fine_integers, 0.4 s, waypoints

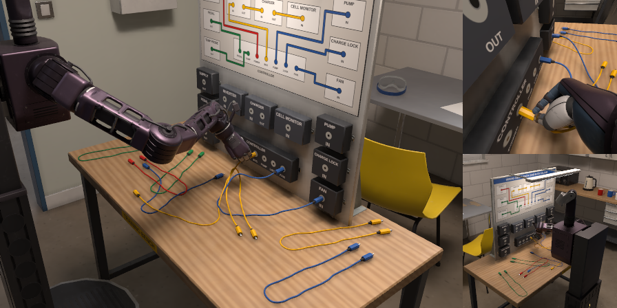R 593 -303 905, 61 27 -74, -4 -93 -37, 0, tips 8 36 103, 15 44 105, 6 37 57, -8 35 51, -18 33 46. Base. Camera -245 -1316 1568, 54 71 -45, 80 -60 0
59332,-30321,90506,-26389,2216,-8917,0,754,3638,10258,1483,4429,10534,560,3698,5685,-848,3487,5078,-1784,3343,4627,0,0,0

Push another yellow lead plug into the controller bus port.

59174,-30187,90257,-26359,2167,-8895,791,1278,2277,10473,1237,5595,10517,560,3714,6210,-846,3395,5484,-1744,3365,4652,-20,-3,-3
